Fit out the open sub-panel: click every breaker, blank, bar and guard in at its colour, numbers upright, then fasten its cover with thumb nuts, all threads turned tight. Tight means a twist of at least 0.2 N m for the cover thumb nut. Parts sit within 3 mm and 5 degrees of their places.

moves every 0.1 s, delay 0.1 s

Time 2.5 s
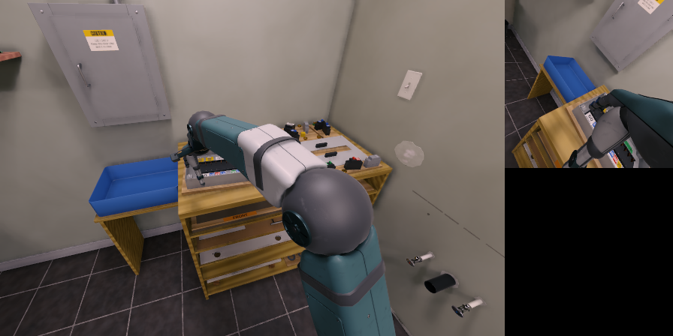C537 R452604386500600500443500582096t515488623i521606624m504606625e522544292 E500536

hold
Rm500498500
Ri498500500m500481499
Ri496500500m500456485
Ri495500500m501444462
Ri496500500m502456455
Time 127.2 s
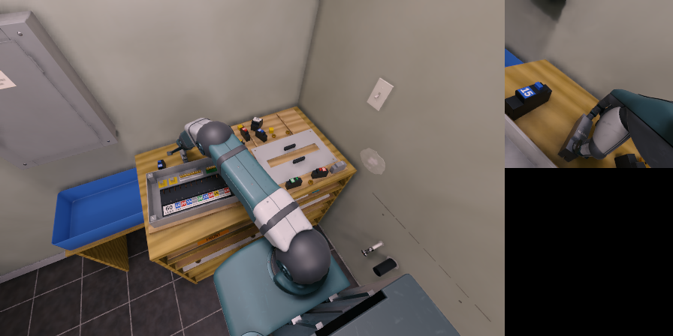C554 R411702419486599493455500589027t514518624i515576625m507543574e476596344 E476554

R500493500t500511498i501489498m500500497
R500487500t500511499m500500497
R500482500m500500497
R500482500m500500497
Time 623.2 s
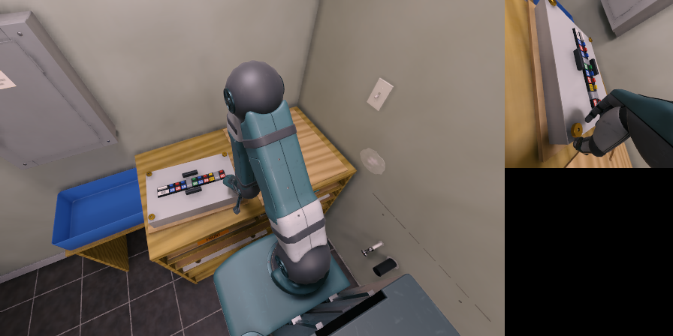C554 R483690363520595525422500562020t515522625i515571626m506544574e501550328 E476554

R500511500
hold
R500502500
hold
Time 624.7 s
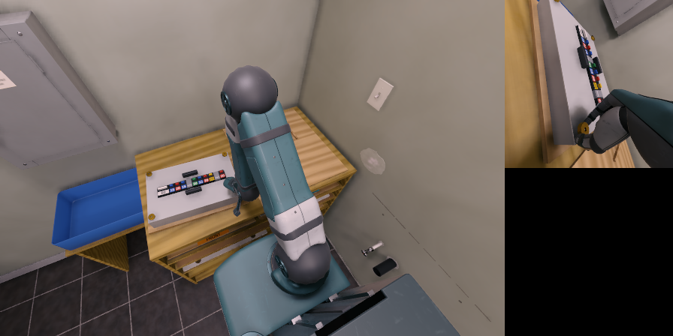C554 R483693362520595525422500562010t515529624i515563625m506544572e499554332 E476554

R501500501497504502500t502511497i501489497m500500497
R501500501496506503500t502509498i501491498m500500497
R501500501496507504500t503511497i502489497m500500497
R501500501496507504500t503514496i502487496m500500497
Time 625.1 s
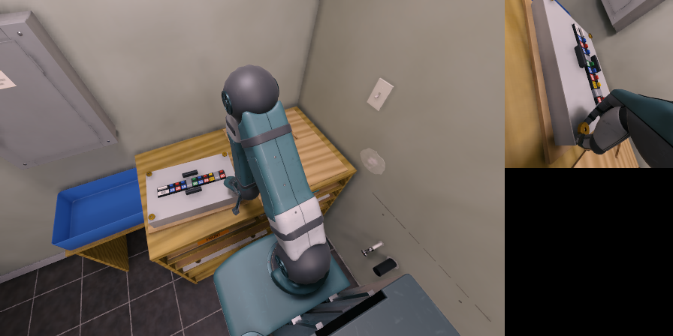C554 R483693362519596521425500566010t514528624i515564625m506544569e500554331 E476554

R501500502496507503500t503516495i502485495m500500497
R501500501496507503500t504518494i502483494m500500497
R502500501497507503500t505520494i503481494m500500497
R502500501497507503500t506522493i503481493m500501498
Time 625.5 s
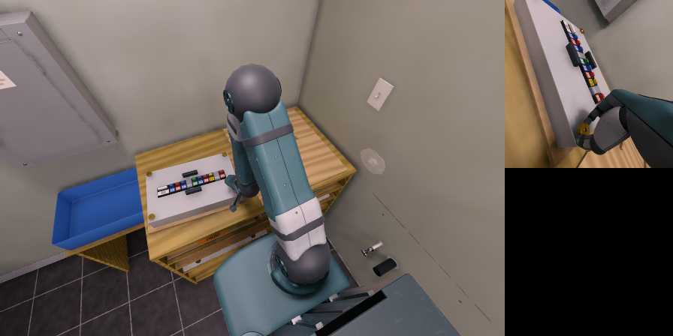C554 R483693363515598514432500573010t513528624i515563625m506544565e500553331 E476554

R502500501497507503500
R502500501497507504500
R502500501497507504500
R502500501497507504500
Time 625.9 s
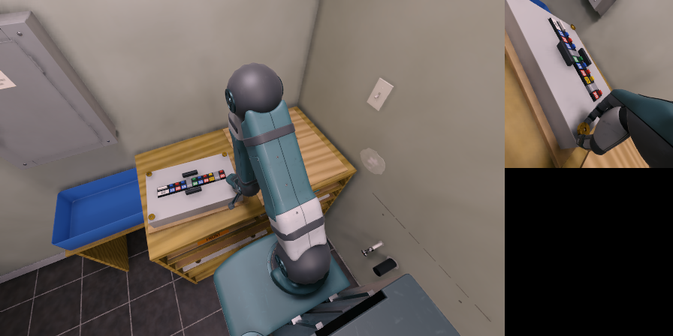C554 R483693363512599509439500579011t513528624i515563625m506545563e501553331 E476554

R501500500498507504500
R501499500498506504500
R502499501497506503500t507521493
R502500501497507504500
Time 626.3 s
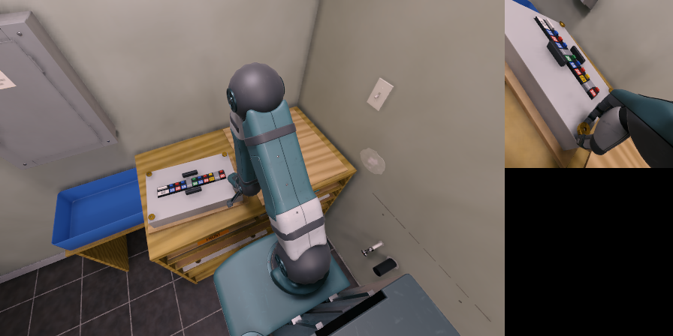C554 R483693363506600504448500585010t513529624i515563625m506545563e502553331 E476554

R501500500498507504500
R501500500498507504500
R502500500498507504500
R502500501498507504500
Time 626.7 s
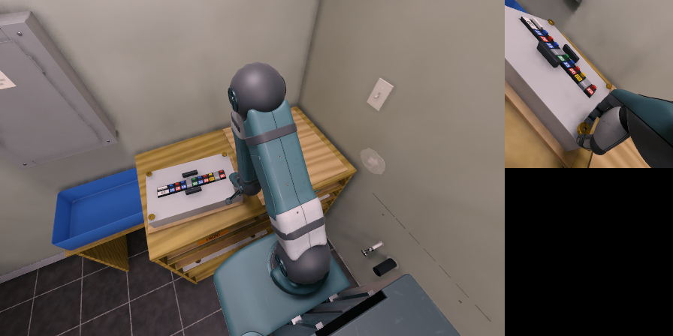C554 R484693363502600501455500589010t513529624i515563625m506545563e502553332 E476554

R502500501498507504500
R502499500498507504500
R502500500499506504500t507520494
R502500500499506504500
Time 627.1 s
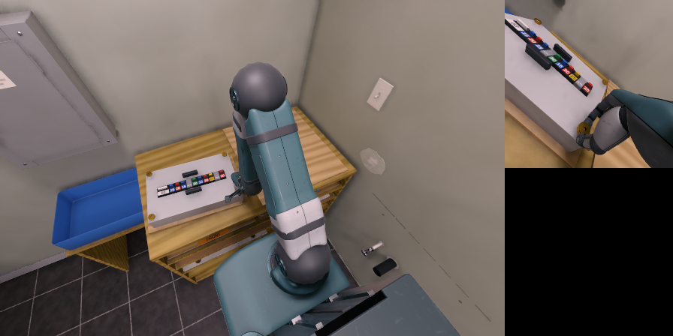C554 R484693363495600498466500594009t514529624i515563625m506545563e503553332 E476554

R502499500499507505500
R502500500499507505500
R502500500498507504500
R502500500498507504500
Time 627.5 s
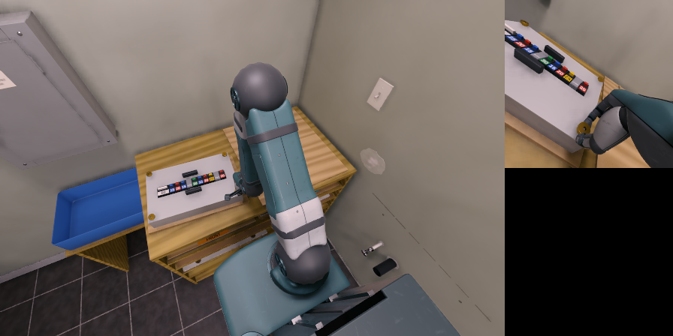C554 R484693363489599497474500596009t515530624i515563625m506545563e503554333 E476554

R502500500499507505500
R502500500500507505500
R502500500499507505500
R502500500499507505500
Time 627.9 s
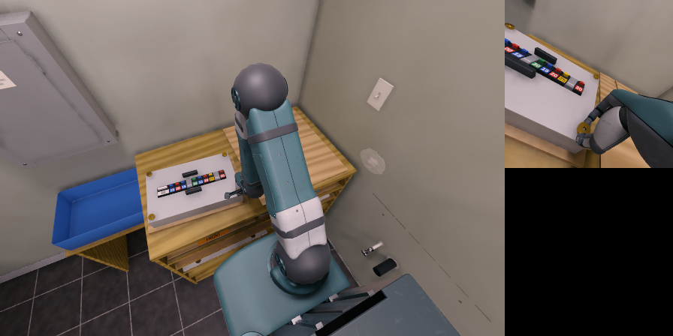C554 R484693363481598497484500599009t515530624i515563625m506545563e503554334 E476554

R503500500500507505500
R502500500500506504500
hold
hold
